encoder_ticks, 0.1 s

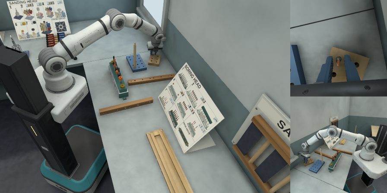R joints 31 67 59 22 49 100, 722 -319 46, 25 18 -95, 58 -82 0, 22. Torso joints 552. Base. Camera -569 -759 1019, 64 24 -73, 39 -92 4
2397,2809,2721,2299,2604,3189,22,552,0,0,2048

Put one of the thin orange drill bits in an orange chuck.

2397,2808,2720,2299,2604,3189,0,552,0,0,2048
